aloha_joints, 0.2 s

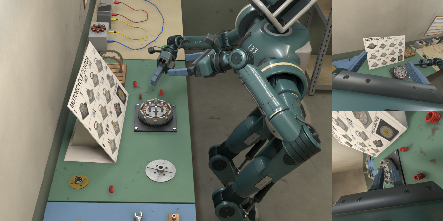R joints 14 44 -20 115 -100 52 42, 469 -135 92, 44 77 -46, -2 -51 -86, 22. L joints 16 94 28 140 -88 55 31, 383 224 415, 82 -42 -38, -49 -87 -8, 110. Torso joints 377. Base. Camera 465 1459 1236, -3 -77 -63, -100 1 3
[0.273, 1.649, 0.491, 2.451, -1.531, 0.952, 0.549, 1.00, 0.240, 0.760, -0.344, 2.001, -1.749, 0.908, 0.726, 0.20, 0.377, 0.000, 0.000, 0.000]

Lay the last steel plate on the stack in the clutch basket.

[0.273, 1.649, 0.492, 2.451, -1.531, 0.952, 0.549, 1.00, 0.320, 0.812, -0.362, 1.986, -1.838, 0.968, 0.750, 0.20, 0.377, 0.000, 0.000, 0.000]
